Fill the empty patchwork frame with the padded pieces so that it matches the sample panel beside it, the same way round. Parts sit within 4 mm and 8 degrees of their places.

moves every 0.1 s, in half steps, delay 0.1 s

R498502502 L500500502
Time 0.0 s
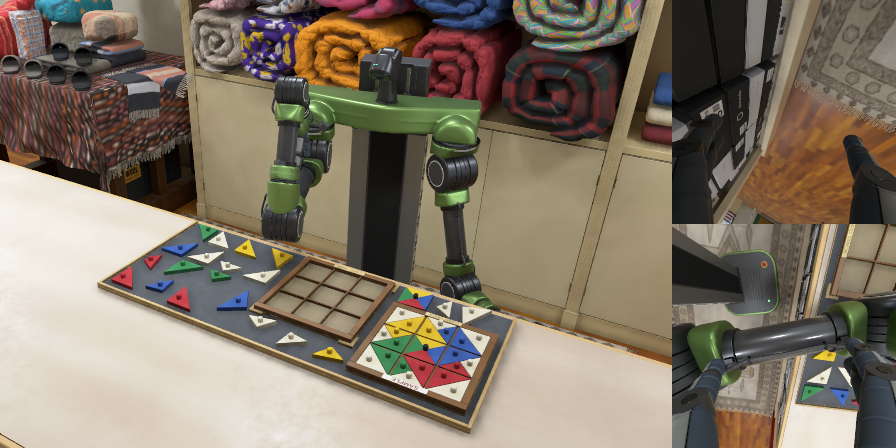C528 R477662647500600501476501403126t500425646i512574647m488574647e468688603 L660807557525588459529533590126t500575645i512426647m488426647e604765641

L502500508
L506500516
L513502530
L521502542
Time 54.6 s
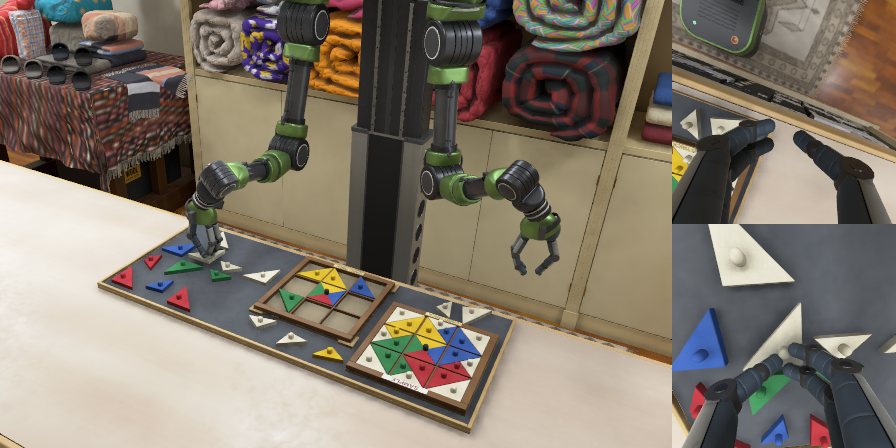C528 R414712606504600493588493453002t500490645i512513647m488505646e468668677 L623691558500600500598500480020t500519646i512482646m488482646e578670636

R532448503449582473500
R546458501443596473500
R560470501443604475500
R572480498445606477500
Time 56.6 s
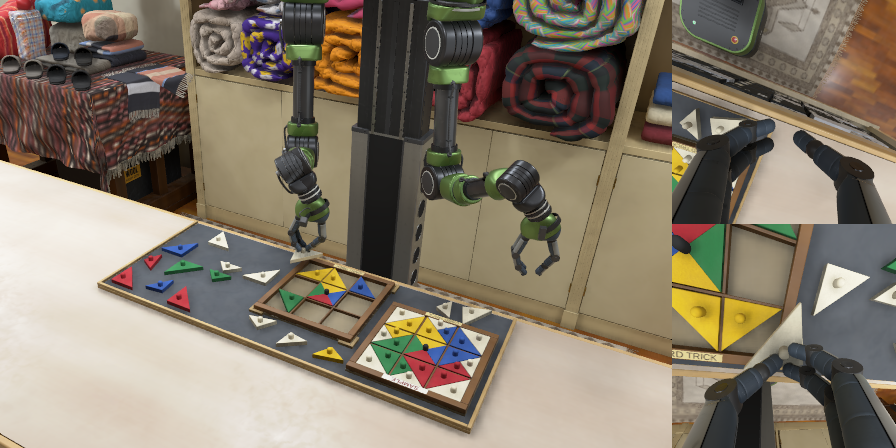C528 R485704600488599506404487524002t500490645i512513647m488505646e477670685 L623691557500600500598500480020t500519646i512482646m488482646e578670636

R526516499507542470500
R512510502
hold
hold
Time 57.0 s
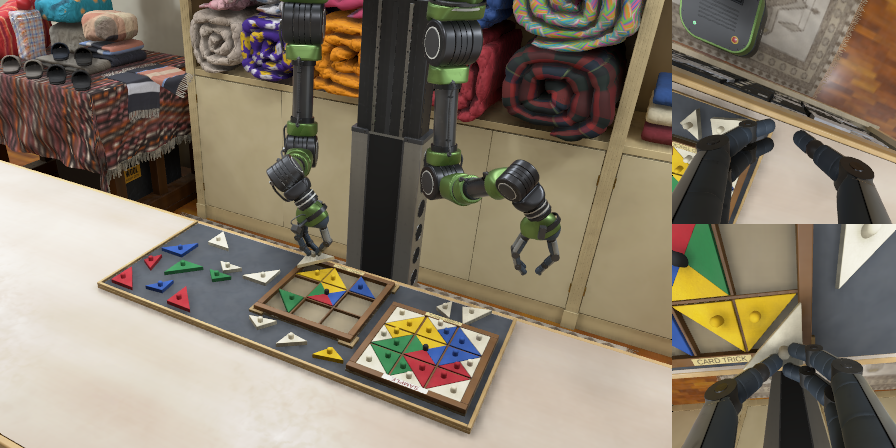C528 R490707600507599512412501547002t500490645i512513647m488505646e477670685 L623690558500600500598500480020t500519646i512482646m488482646e578670636

R500502502500500500500
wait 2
R498512500502498494500
R496522498502496490500
R488524494502498490500
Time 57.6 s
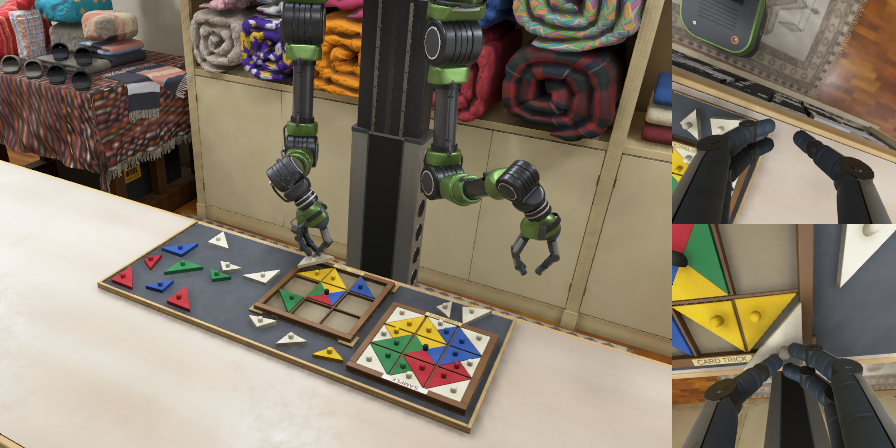C528 R490707600508599513412501547002t500490645i512513647m488505646e477670685 L623691558500600500598500480020t500519646i512482646m488482646e578670636

R484520490500498496500
R486516494494500504500
R496518500488500514500
R502522508482500520500
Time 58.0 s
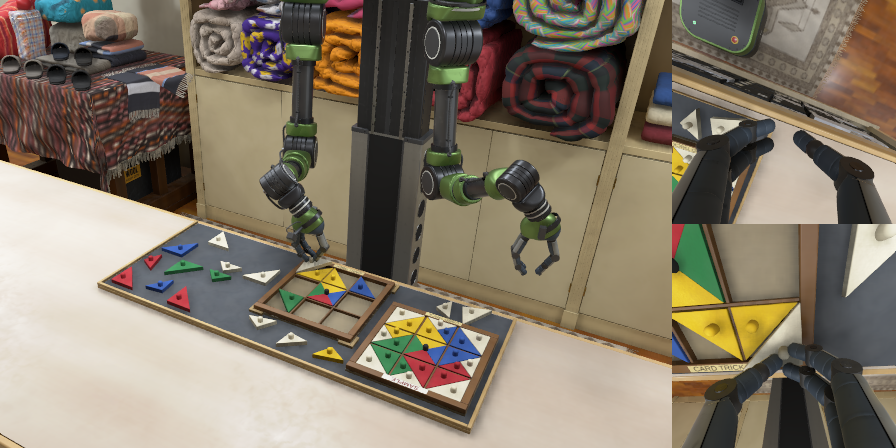C528 R488711598511598513411504545002t500489646i512512647m488505646e476669684 L623691558500600500598500480020t500519646i512482646m488482646e578670636

R506524510481500522500
R504518508486500516500
hold
hold
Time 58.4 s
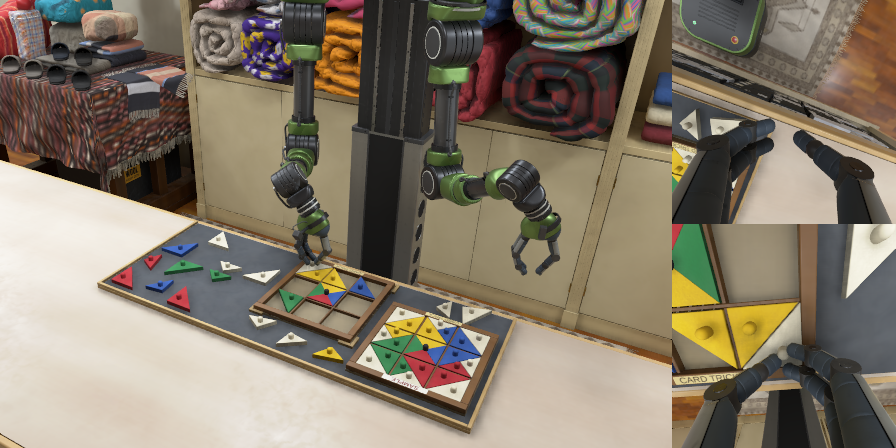C528 R489714599500600504411498545003t500489646i512512647m488505646e477670690 L623691558500600500598500480020t500519646i512482646m488482646e578670636

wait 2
R498504502t500504499i500496499
R498506502t500501500i500499500
Rt500499500i500501500m500501500
R498504502t500497500i500502500m500503500
R496490504500504502500t500496500i500503500m500504500
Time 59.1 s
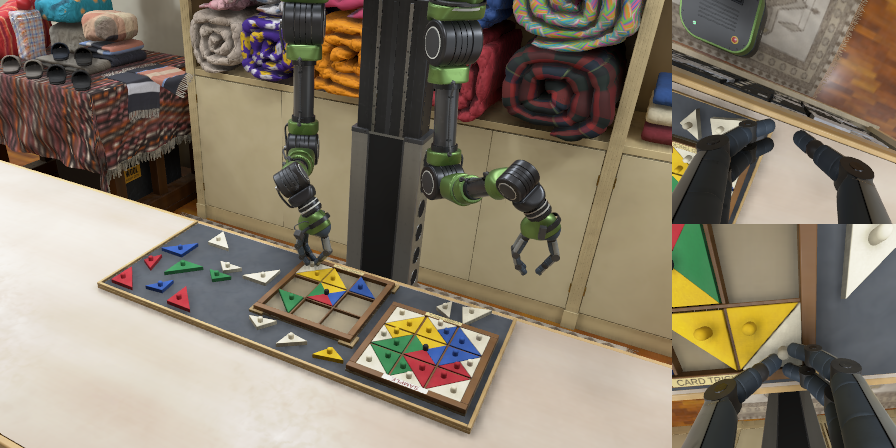C528 R489714599499600503411498545003t500489646i512512647m488505646e477670691 L623691558500600500598500480020t500519646i512482646m488482646e578670636

R488472506500506502500t500495500i500505500m500505500
R468460517498510502500t500493500i500506500m500510501
R445456529498514500500i500503500
R415462546500518500500t500498500
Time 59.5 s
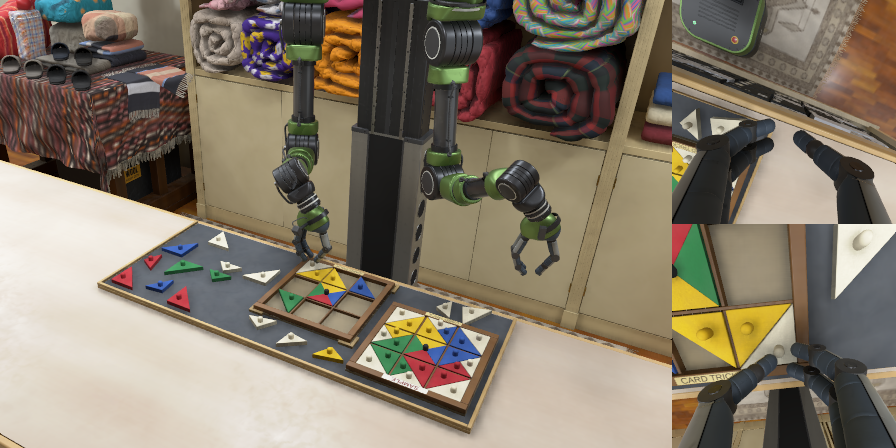C528 R487710600498600503412497548014t500483646i512517647m488511646e477670691 L623691557500600500598500480020t500519646i512482646m488482646e578670636

R391470556500520500500i500500499m500503500
R371480567500522500500
R360486571498524500500m500501500
R352494575498524500500
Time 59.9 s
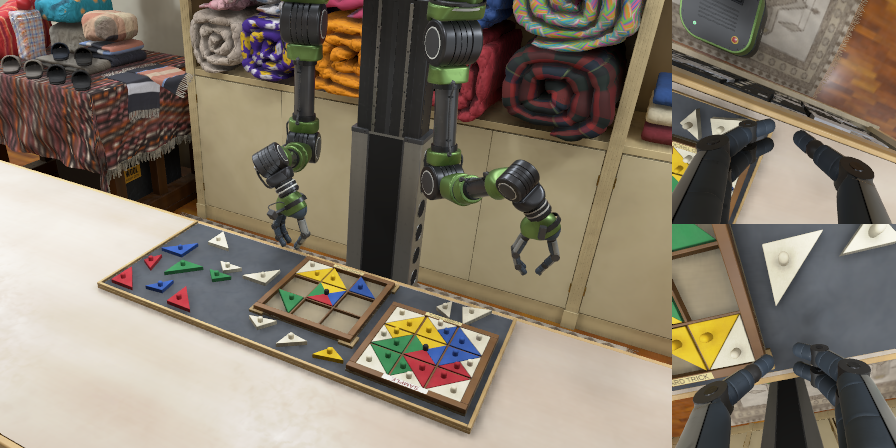C528 R471704608499600502418498557020t500481646i512518646m488517646e478670698 L623690558500600500598500480020t500519646i512482646m488482646e578670636

R350502575500524502500
R352510575500524502500
R358518573500524502500
R367526567500522500500
